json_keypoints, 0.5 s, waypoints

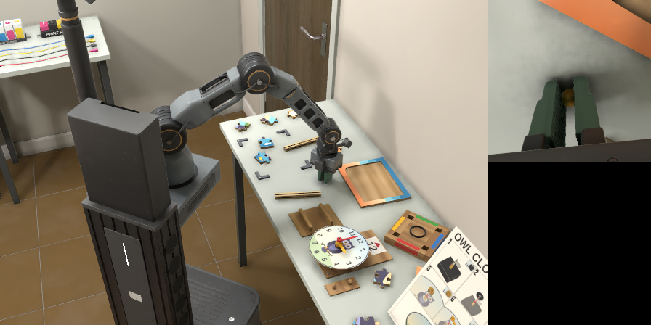R 370 -404 14, 0 0 -100, -24 -97 0, 12. Base. Camera -1101 -865 1265, 70 37 -61, 44 -90 -3
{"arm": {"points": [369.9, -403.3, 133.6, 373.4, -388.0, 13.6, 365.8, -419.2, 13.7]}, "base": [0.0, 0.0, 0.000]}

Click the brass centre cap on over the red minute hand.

{"arm": {"points": [354.6, -407.4, 214.6, 359.0, -400.4, 94.4, 353.7, -419.9, 94.8]}}
